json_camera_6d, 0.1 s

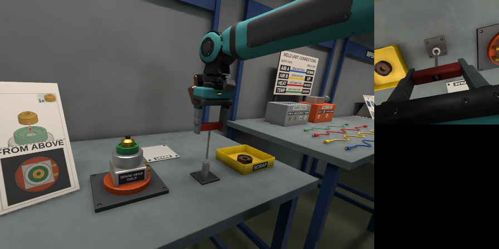R 68 12 555, -8 97 24, -86 6 -51, 79. Camera 306, 7 -97 -24
{"arm": {"position": [0.068, 0.012, 0.555], "rotation": [0.502, 0.246, -0.829, -0.861, 0.056, -0.505], "gripper": 0.079}}

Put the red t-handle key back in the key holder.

{"arm": {"position": [0.067, 0.021, 0.557], "rotation": [0.502, 0.245, -0.830, -0.862, 0.055, -0.505], "gripper": 0.068}}
